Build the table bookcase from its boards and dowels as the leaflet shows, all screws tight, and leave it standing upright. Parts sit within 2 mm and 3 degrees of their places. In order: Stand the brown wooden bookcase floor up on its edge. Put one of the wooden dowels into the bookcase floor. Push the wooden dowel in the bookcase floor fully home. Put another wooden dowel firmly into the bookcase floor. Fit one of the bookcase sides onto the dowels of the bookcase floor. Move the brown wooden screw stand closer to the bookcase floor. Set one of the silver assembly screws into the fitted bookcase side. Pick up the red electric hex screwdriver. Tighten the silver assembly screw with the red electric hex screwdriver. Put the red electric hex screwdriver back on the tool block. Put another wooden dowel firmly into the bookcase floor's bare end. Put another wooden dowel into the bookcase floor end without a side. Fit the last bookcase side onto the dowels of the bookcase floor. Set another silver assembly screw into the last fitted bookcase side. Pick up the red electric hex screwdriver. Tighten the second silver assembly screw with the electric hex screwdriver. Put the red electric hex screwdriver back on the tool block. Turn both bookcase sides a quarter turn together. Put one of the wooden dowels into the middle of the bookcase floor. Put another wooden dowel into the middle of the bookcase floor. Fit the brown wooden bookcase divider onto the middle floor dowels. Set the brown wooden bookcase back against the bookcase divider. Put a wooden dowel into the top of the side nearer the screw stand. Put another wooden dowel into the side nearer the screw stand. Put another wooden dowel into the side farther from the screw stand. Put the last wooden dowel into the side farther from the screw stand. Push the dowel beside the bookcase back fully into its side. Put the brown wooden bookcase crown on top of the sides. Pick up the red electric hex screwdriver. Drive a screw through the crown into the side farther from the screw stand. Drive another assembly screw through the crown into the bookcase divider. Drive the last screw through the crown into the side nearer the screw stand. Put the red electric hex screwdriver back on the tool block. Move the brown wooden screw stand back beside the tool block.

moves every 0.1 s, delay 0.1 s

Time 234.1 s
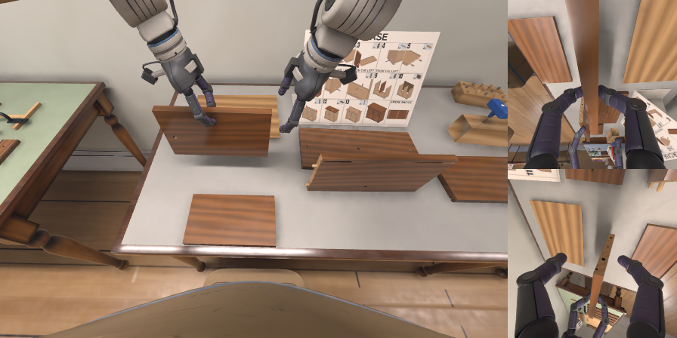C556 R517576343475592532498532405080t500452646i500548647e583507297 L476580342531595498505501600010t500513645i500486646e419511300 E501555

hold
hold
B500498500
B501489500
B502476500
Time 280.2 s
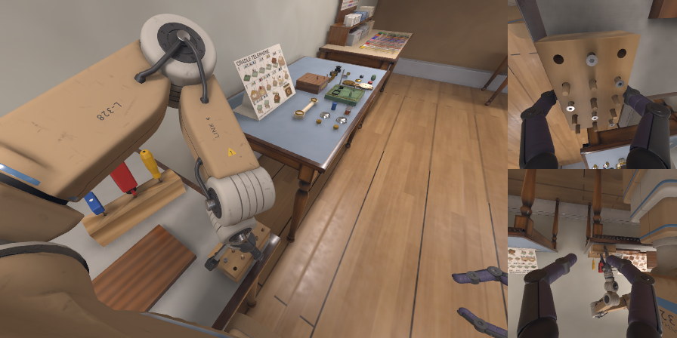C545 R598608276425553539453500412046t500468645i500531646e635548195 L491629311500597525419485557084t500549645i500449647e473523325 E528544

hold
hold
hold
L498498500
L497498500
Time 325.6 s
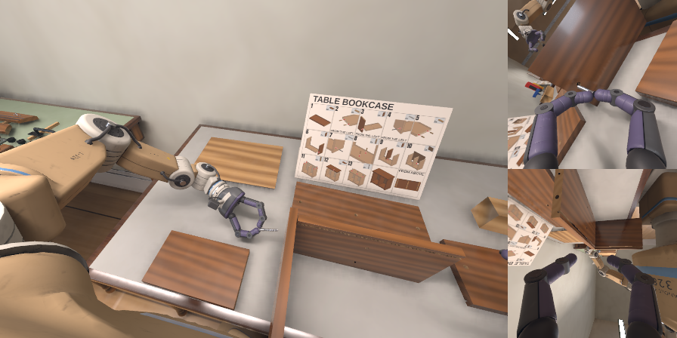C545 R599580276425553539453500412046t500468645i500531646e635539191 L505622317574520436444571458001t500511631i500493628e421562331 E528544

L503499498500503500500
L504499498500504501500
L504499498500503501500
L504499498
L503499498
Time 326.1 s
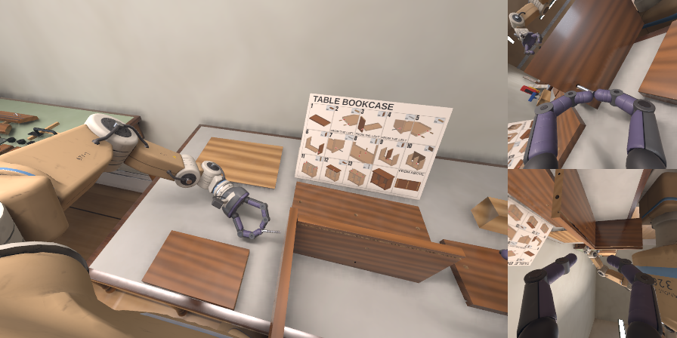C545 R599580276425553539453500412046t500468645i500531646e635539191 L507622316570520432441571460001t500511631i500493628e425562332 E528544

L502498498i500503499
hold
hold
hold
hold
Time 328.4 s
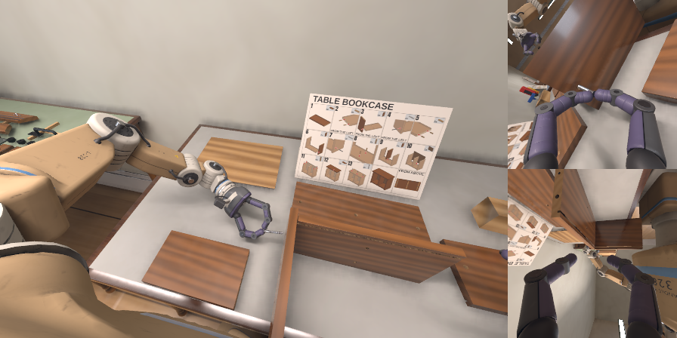C545 R599580276425553539453500412046t500468645i500531646e635539191 L507622316570521432441571461001t500511631i500493628e425561332 E528544

L493499501
hold
hold
L499498499
hold
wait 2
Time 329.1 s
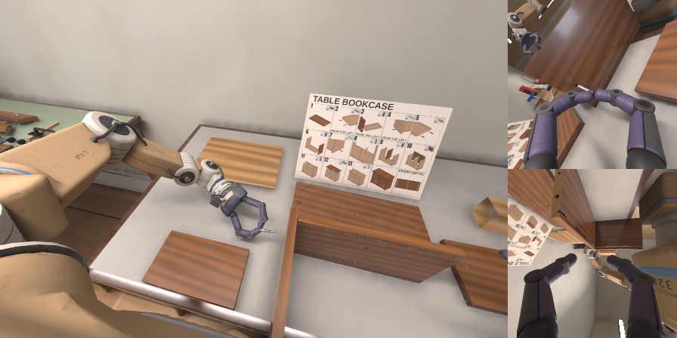C545 R599580276425553539453500412046t500468645i500531646e635539191 L505622317570522432440570462001t500511631i500493628e424561332 E528544

L501499499500500498500
L503499498500499497500
L505499498
L504499498499499499500
L503499498
L502498498
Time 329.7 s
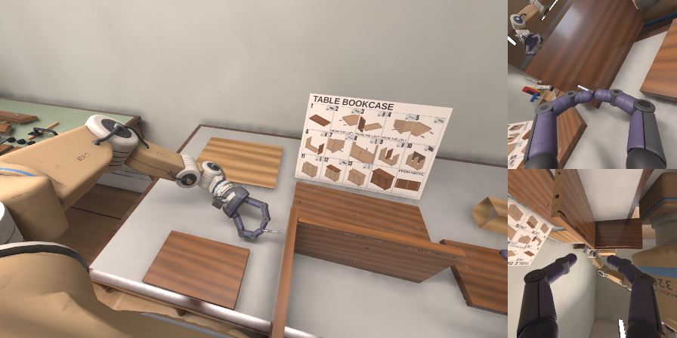C545 R599580276425553539453500412046t500468645i500531646e635539191 L508622316571519432443572460001t500511631i500493628e424563331 E528544

L501498498
hold
hold
hold
L500499499
L501499499
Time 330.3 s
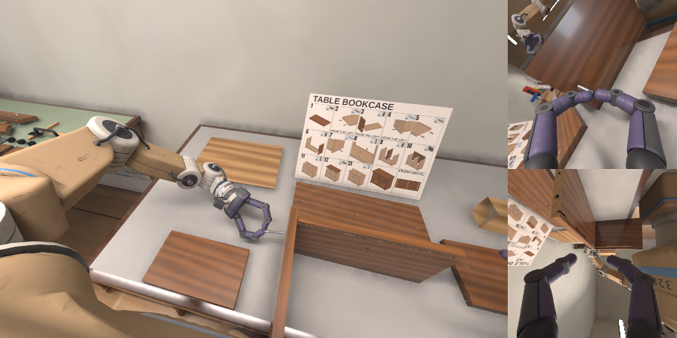C545 R599580276425553539453500412046t500468645i500531646e635539191 L508622316571519432443572460001t500511631i500493628e425563331 E528544

L502499499t500495497i500502500
L502499499
L503498498
L503498498
L503499498
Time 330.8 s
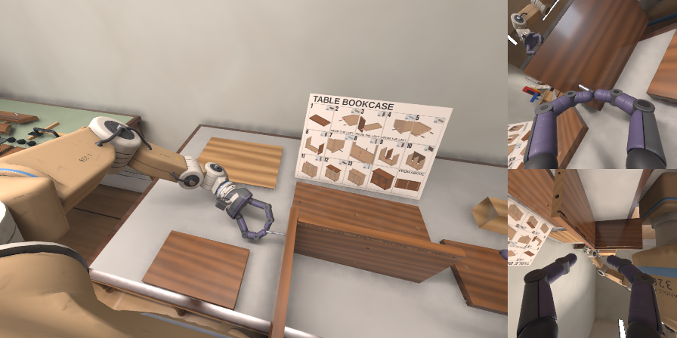C545 R599580276425553539453500412046t500468645i500531646e635539191 L510622316571519432443572460001t500511631i500493629e426563331 E528544

L503499499
L499498499
L498498499
hold
hold
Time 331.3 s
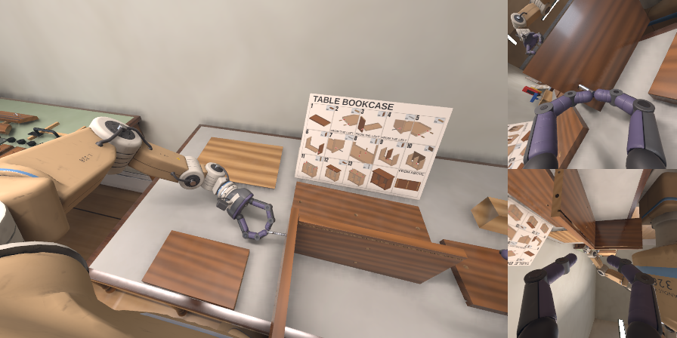C545 R599580276425553539453500412046t500468645i500531646e635539191 L510622315571519432443572460001t500511631i500493629e426564331 E528544

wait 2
L497498500
L494498501
L491499501
L490499502
L491498502
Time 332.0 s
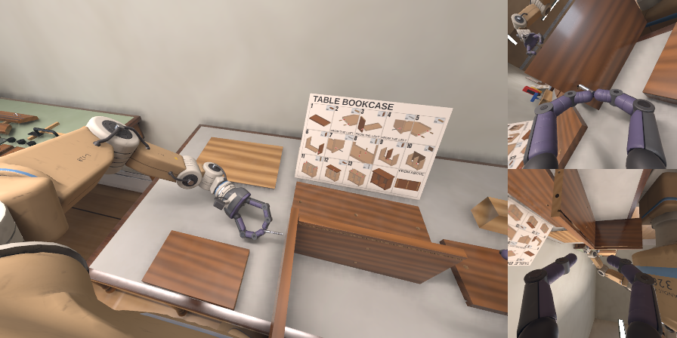C545 R599580276425553539453500412046t500468645i500531646e635539191 L507622316571519432443572460001t500511631i500493629e424563331 E528544

L493498501
hold
L498499499
hold
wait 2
L501498499501499500500
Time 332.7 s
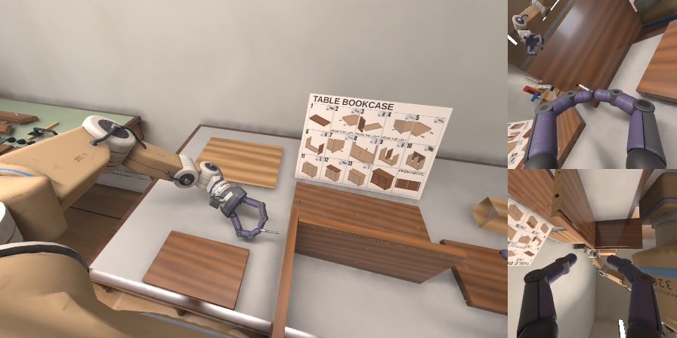C545 R599580276425553539453500412046t500468645i500531646e635539191 L506622317571519432443572460001t500511631i500493629e423563331 E528544

L503498499501498501500
L504498498500498501500
L504498498
L504498498500499500500
L503499499
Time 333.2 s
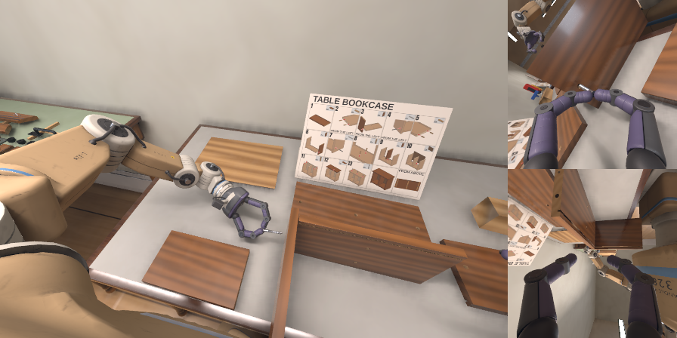C545 R599580276425553539453500412046t500468645i500531646e635539191 L508622316573520434443571459001t500511631i500493629e423562331 E528544

L501499499
hold
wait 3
L500498499
L502498498
L503499498
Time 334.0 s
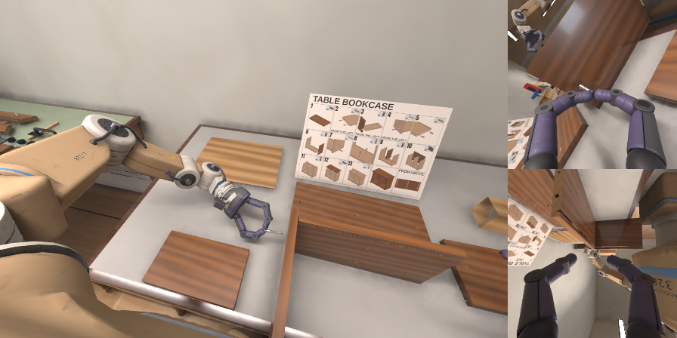C545 R599580276425553539453500412046t500468645i500531646e635539191 L509622316573520435443571459001t500511631i500493629e423562331 E528544

L503499498
L503499499
L503498498
L503498498
L503498498
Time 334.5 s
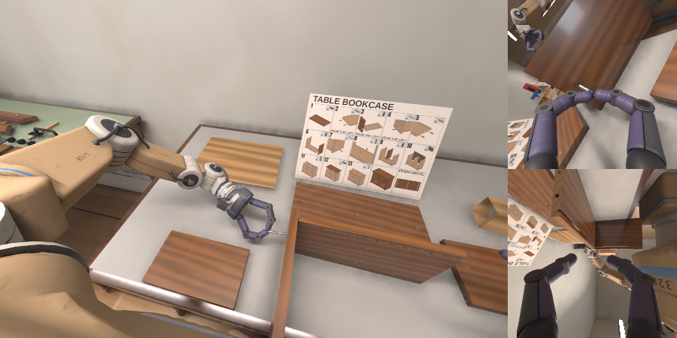C545 R599580276425553539453500412046t500468645i500531646e636539191 L511622315573520434443571459001t500511631i500493629e425563331 E528544

L499499499
hold
Lt500496497i500504499
hold
hold
hold
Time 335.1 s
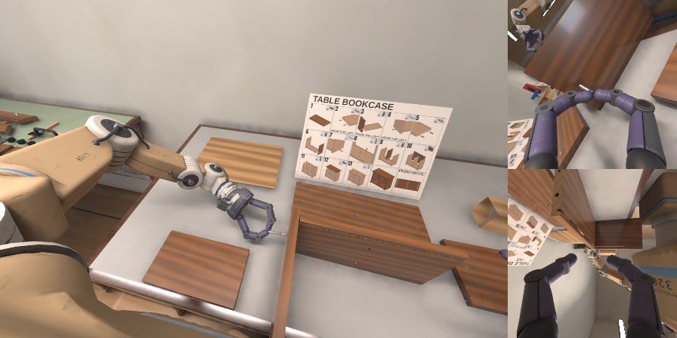C545 R599580276425553539453500412046t500468645i500531646e635539191 L511622315573520435443571459001t500511631i500493629e424563331 E528544

L497498501500500499500
L494498501
L491498502
L489498502
L491499502
L493499501
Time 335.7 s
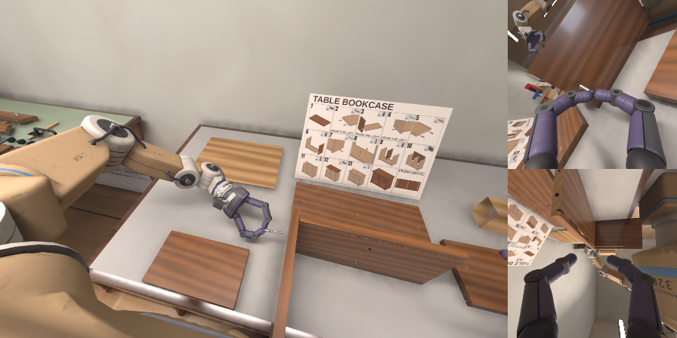C545 R599580276425553539453500412046t500468645i500531646e635539191 L507621317573519435444572459001t500511631i500493629e422562331 E528544

hold
hold
hold
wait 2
L500498499500500501500
L500498499501500502500
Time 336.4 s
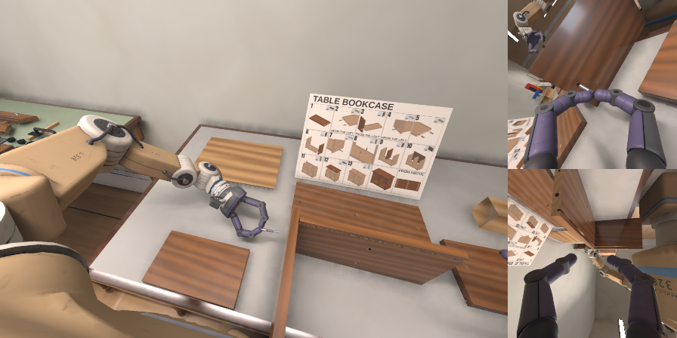C545 R599580276425553539453500412046t500468645i500531646e635539191 L506621317573519435444572459001t500511631i500493629e422562331 E528544

L501498499501500503500
L501498499501500504500
L502497499501500505500
L502498499502500505500
L502497499502500505500
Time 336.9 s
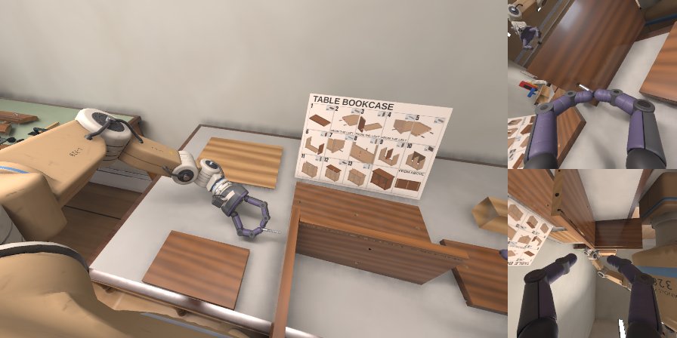C545 R599580276425553539453500412046t500468645i500531646e635539191 L507621317572526435439568460001t500511631i500493629e422558332 E528544

L502497499501500505500
L502497498501500504500
L501498499501500503500
L500498499501501503500
L500498499
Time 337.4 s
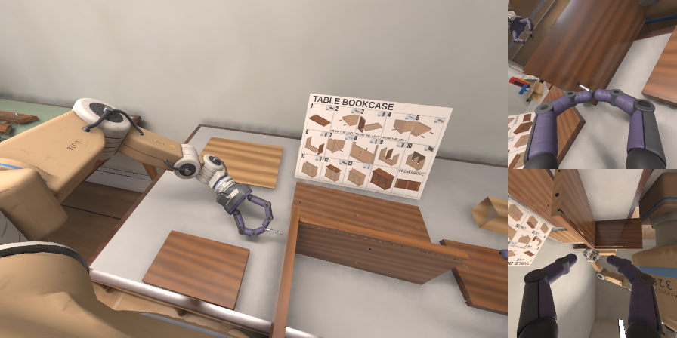C545 R599580276425553539453500412046t500468645i500531646e635539191 L508621317569532436434564461001t500511631i500493629e423554333 E528544

hold
hold
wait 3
L500499499
L501499499
L503499498
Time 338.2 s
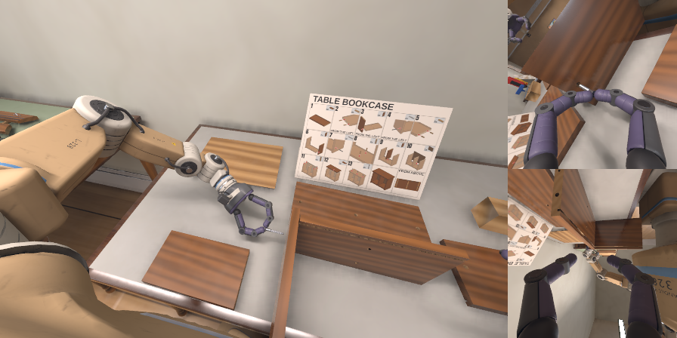C545 R599580276425553539453500412046t500468645i500531646e635539191 L509621317568533435433564462001t500511631i500493629e424554334 E528544

L503499498
L503499498
L504498498
L504498498
L503499498
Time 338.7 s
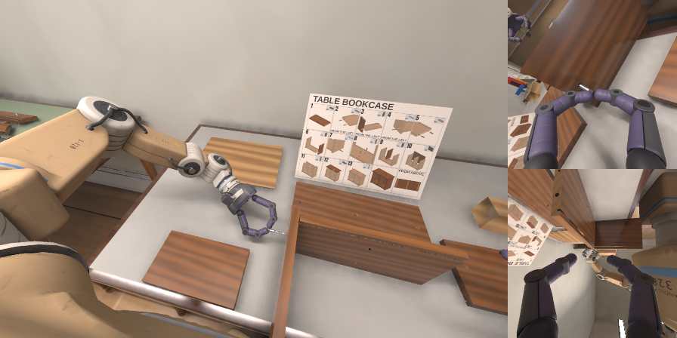C545 R599580276425553539453500412046t500468645i500531646e635539191 L511621316568533435433564462001t500511631i500493629e425554334 E528544

L503499498
L504498498
L504498498500500501500
L504499498
L504499498
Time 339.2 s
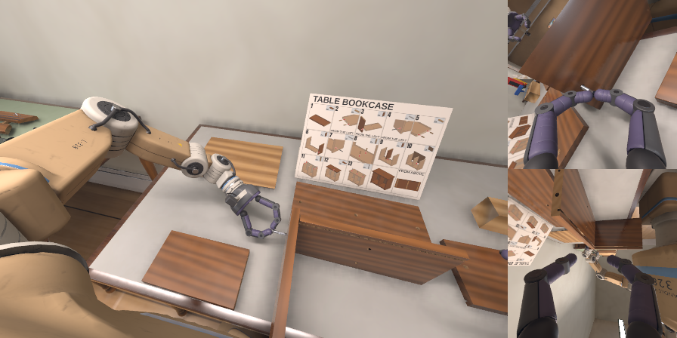C545 R599580276425553539453500412046t500468645i500531646e635539191 L514621315568534435432563462001t500511631i500493629e427554334 E528544

L503499498
L503499499
L503499499
hold
L500498499
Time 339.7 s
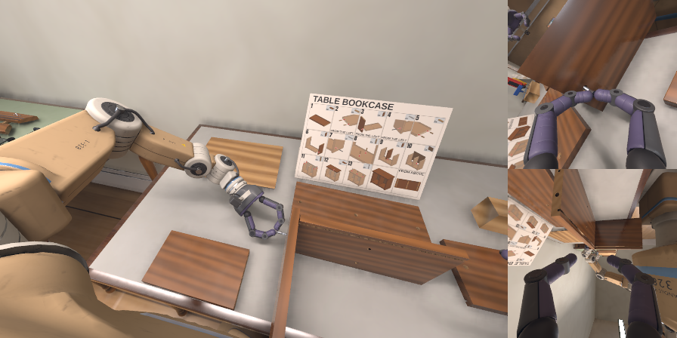C545 R599580276425553539453500412046t500468645i500531646e635539191 L516621315568534435432563462001t500511631i500493629e429555334 E528544

hold
L499499499
L499499499
hold
Lt500498499i500502499
Lt500499500i500501500
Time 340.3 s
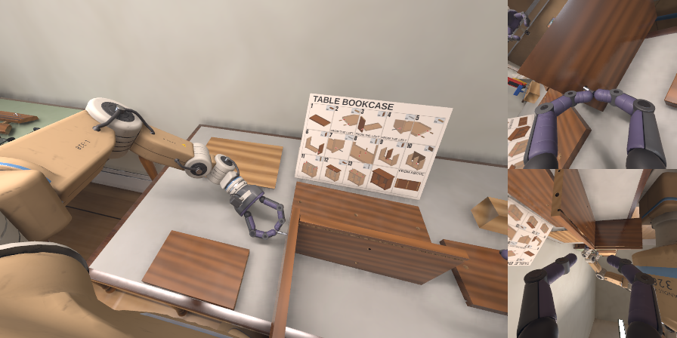C545 R599580276425553539453500412046t500468645i500531646e635539191 L516621315568534435432563462001t500511631i500493629e429555334 E528544

Lt500502500i500498500
Lt500505500i500495500
Lt500511500i500488500
Lt500508499i500490501
Lt500504498
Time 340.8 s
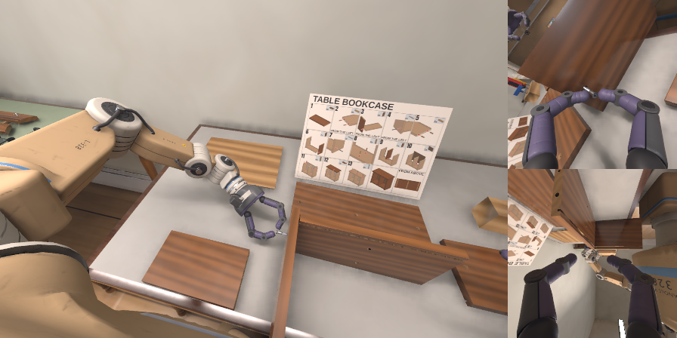C545 R599580276425553539453500412046t500468645i500531646e635539191 L516621315568534435432563462019t500520632i500484629e428555334 E528544

Lt500500499i500497501
hold
Lt500499500
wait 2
L498498500
L495497503
L492496506
L489494508
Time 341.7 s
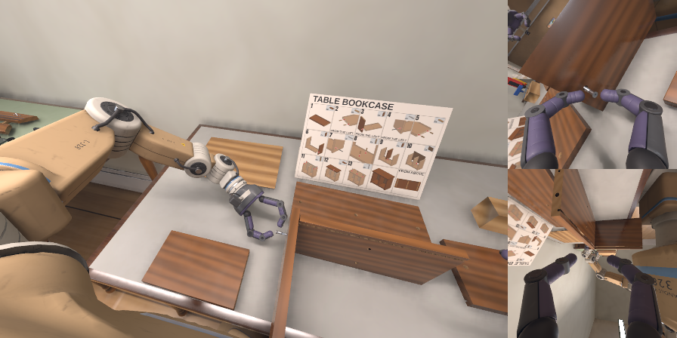C545 R599580276425553539453500412046t500468645i500531646e635539191 L515620316568534435432563462021t500520630i500482630e427554334 E528544

L484494510
L479494511
L477495511
L477495510
L479495509
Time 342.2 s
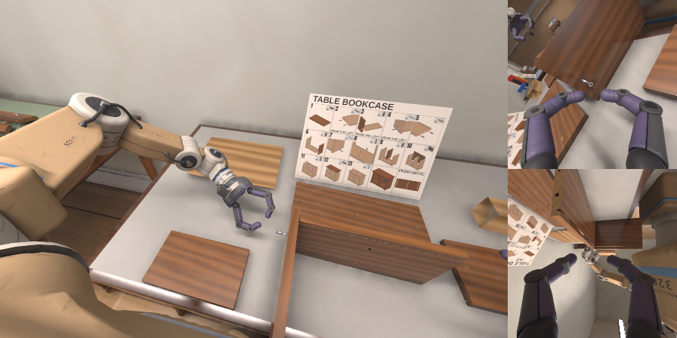C545 R599580276425553539453500412046t500468645i500531646e635539191 L505618321568534435432563462021t500520630i500482630e421551333 E528544

L484496506
L490497504
hold
hold
hold
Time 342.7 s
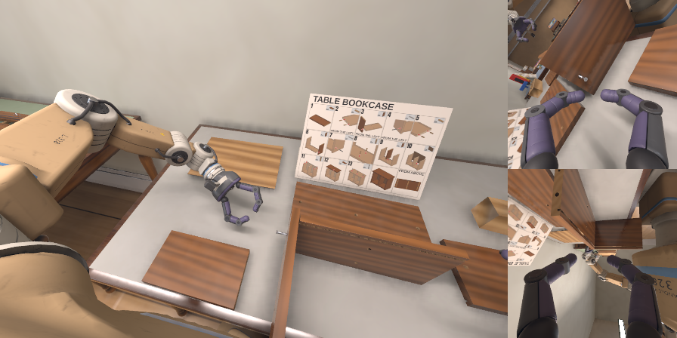C545 R599580276425553539453500412046t500468645i500531646e635539191 L500617324568534435432563462021t500520630i500482630e419550333 E528544

L499499499
hold
Lt500506506i500493506
Lt500523516i500476516
Lt500541517i500457517
Lt500545509i500453509
Lt500531501i500467501
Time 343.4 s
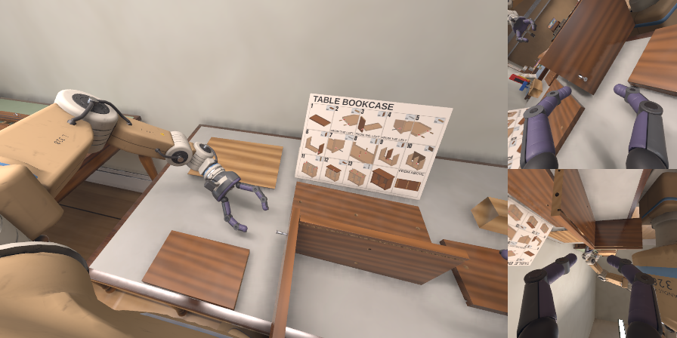C545 R599580276425553539453500412046t500468645i500531646e635539191 L500617324568534435432563462099t500558649i500442649e419551333 E528544

Lt500516498
Lt500506498
hold
hold
R499495499e500499503 L499495499e499500499
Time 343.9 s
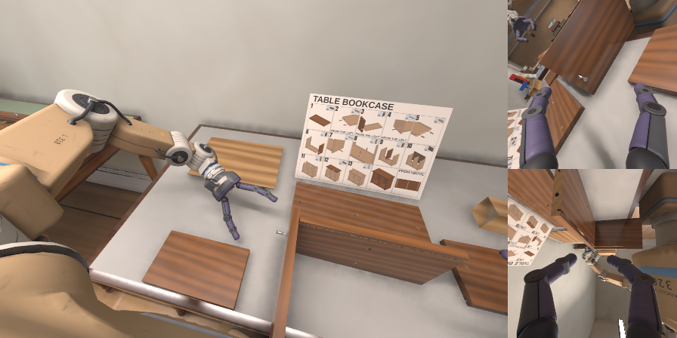C545 R599580276425553539453500412046t500468645i500531646e635539191 L500617324568534435432563462126t500574646i500427647e419551333 E528544

R499489499e500495504 L499489500e498497498
R499483499e500490505 L499483500e499491498
R499478499e500486505 L499478499e499487498
R499475499e500485505 L500475499501500500500e498485498
R499476500e500485505 L500477499e499485498
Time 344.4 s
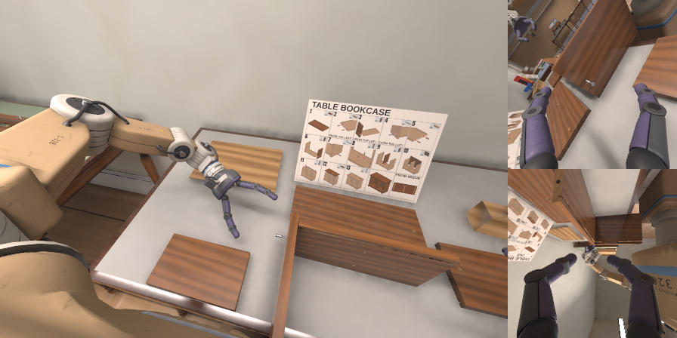C545 R599578276425553540453500412046t500468645i500531646e636541192 L500615325568534435433563462126t500575646i500427647e417552332 E528544

R498481500e500486505 L499481499e502487499
R498481499e500484504 L499481499e503486499
R499480499e500482504 L499480499e504485499
R499477499e500481504 L499477499e503483499
R499477499e500481504 L499477499e503482500
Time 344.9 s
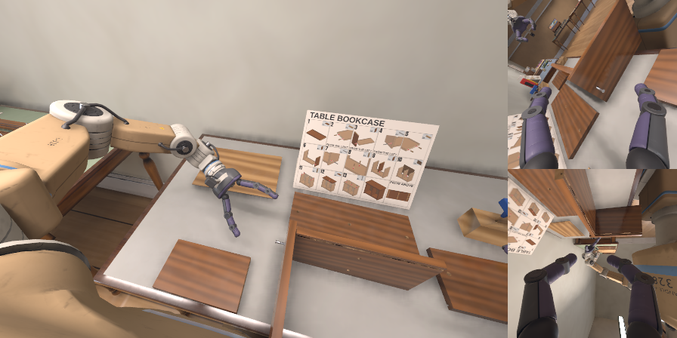C545 R599578277425553540453500412046t500468645i500531646e636543194 L500615326568534436433563462126t500575646i500427647e417555332 E528544

R499478499e500482504 L499478499e503483500
R499479499e500483504 L500479499e504484500
R499480499e500483504 L500480499e504484500
R499480499e500483504 L499479499e504484500
R499478499e500482505 L499478498e504484500
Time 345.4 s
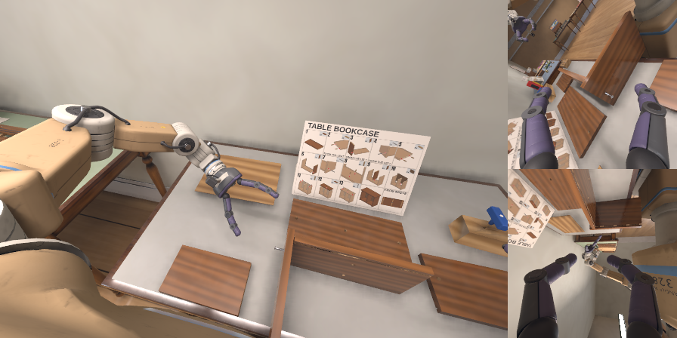C545 R600579277425553539453500412046t500468645i500531646e636544195 L501615326568534436432563462126t500575646i500427647e417556332 E528544

R498477499e500481505 L499477499e504483500
R498479499e500482504 L499479499e506484500
R498484499e500484504 L499484499e508486500
R499488499 L500489499e508492501
L500495499
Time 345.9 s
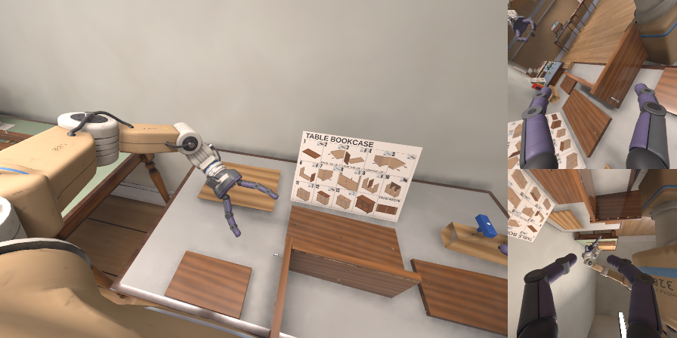C545 R600581278425553539453500412046t500468645i500531646e636546196 L501617326568534436433564462126t500575646i500427647e419560331 E528544

hold
hold
hold
hold
B500499500
B502493497
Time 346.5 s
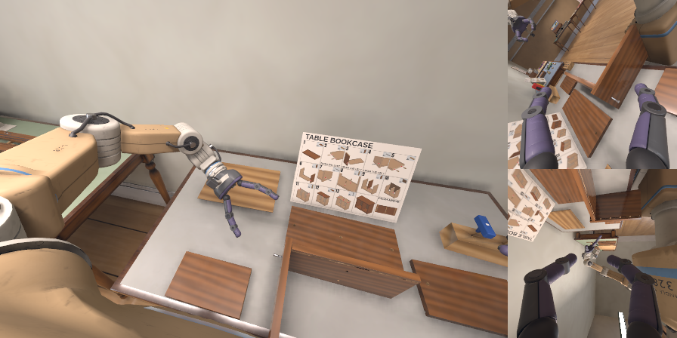C545 R600580278425553539453500412046t500468645i500531646e636546196 L501617326568534436432563462126t500575646i500427647e419560331 E528544

B504482492
B506471488
B508461484
B510451480
B511444477
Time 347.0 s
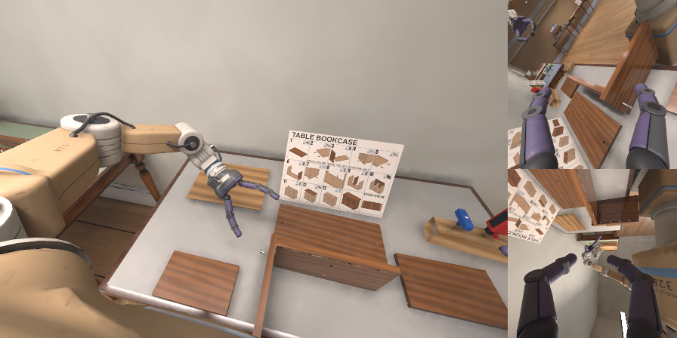C545 R600580278425553539453499412046t500468645i500531646e639546194 L502617326568534436433563462126t500575646i500427647e424560331 E528544

B512438475
B512435473
B512434472
B513434473
B512438475
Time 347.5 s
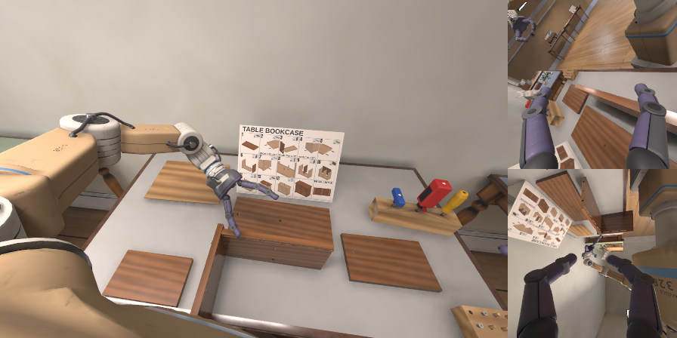C545 R600580278425553539453500412046t500468645i500531646e639546193 L501617326568534435432563462126t500575646i500427647e424560331 E528544

B511444477
B510449479
B508458482
B506468486
B504479491
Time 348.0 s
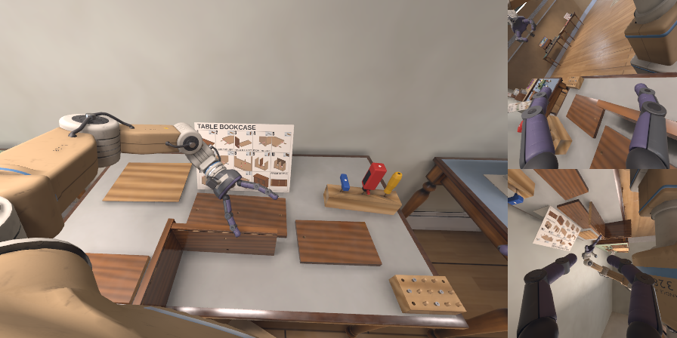C545 R599580278425553539453499412046t500468645i500531646e636546195 L500617326568535435432563462126t500575646i500427647e419560331 E528544

B502490496
B504494497
B510489494
B517480490
B523471485
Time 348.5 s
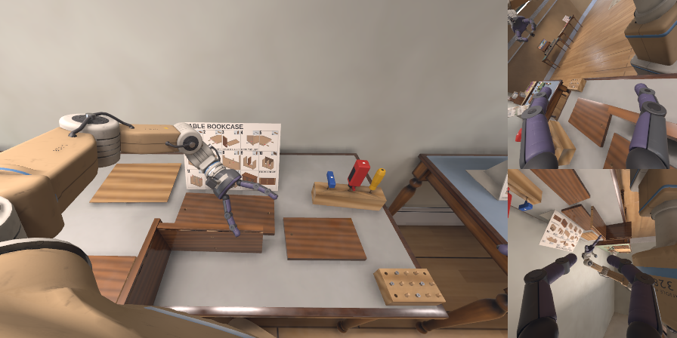C545 R600580278425553539453500412046t500468645i500531646e640546196 L502617326568534436433564462126t500575646i500427647e424560332 E528544

B529464480
B534458477
B537453475
B540450473
B542448472
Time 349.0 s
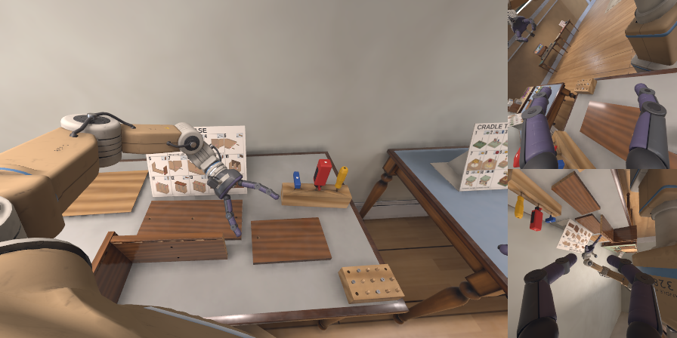C545 R600580278425553539453500412046t500468645i500531646e639546195 L501617326568534435433563462126t500575646i500427647e424560333 E528544

B541448472
B540449473
B537453475
B532460478
B527466482
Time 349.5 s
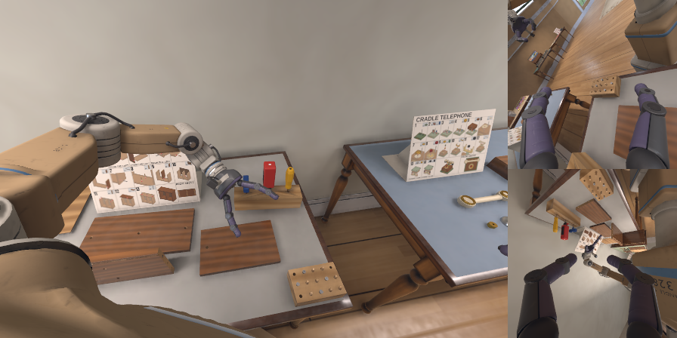C545 R599581277425553539453499412046t500468645i500531646e637546195 L500617326568535435432563462126t500575646i500427647e421560332 E528544

B521473486
B515482490
B507492495
hold
hold
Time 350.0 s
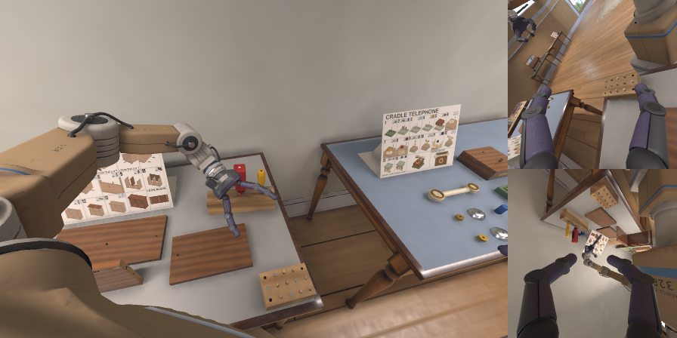C545 R599580278425553539453499412046t500468645i500531646e634546195 L500617326568535435432563462126t500575646i500427647e417560331 E528544

R498499499
hold
hold
hold
hold
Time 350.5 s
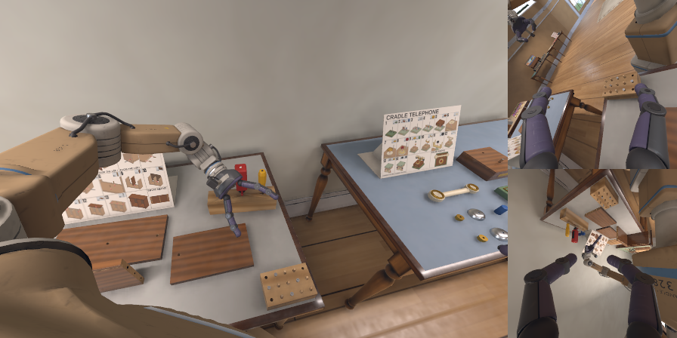C545 R600580278425553539453499412046t500468645i500531646e636546196 L501617326568534435432563462126t500575646i500427647e419560331 E528544

L495493495503503500500t500497501i500503500
L492488491506506500500t500487501i500511500
L489482487509509500500t500487500i500511500
L486478485512512501500t500490499i500510499
L486477487513513501500t500494499i500510499
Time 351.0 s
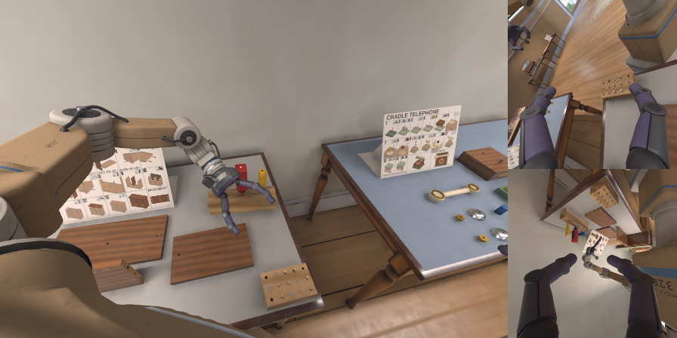C545 R600580278425553539453500412046t500468645i500531646e636546196 L497612322562541433429566476108t500562647i500437647e415553332 E528544

L486478490513514501500t500495500i500511500
L486481495512514501500t500495500i500512500
L486483499512514501500t500494500i500512500
L488484502513514500500t500493500i500511500
L489486505513513501500t500492500i500505500
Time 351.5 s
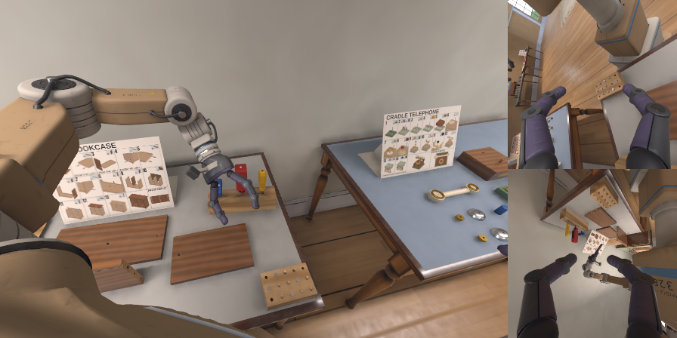C545 R600580278425553539453500412046t500468645i500531646e636546196 L490602320545558432427567510083t500554646i500454647e416540333 E528544

L489487508513514501500t500492500i500504500
L490489511513514501500t500492500
L492491515513513501500t500499500i500509499
L493493517513513501500t500485499i500529494e523474501
L493494520513514501500t500497500i500504500e525470499
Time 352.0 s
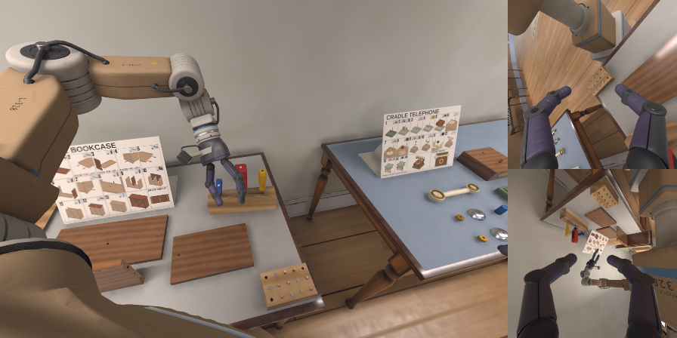C545 R600580278425553539453500412046t500468645i500531646e636546196 L485598327529574440432560542065t500544646i500463646e423527334 E528544

L494496521513513501500t500499500i500491501
L495497524514513501500t500505500
L496499525513513501500
L497501526513513501500
L499503528514513501500
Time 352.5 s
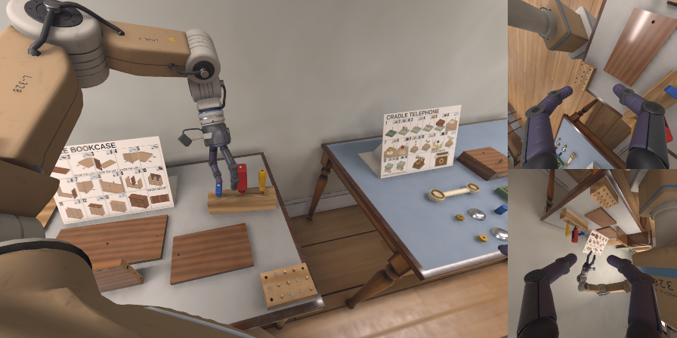C545 R600580278425553539453500412046t500468645i500531646e636546196 L482597340515587453446546570065t500541646i500460646e435517333 E528544

L500504529514513501500
L501505529514513501500
L502507531514513501500
L504509531513512500500
L506511532514513500500e522510501
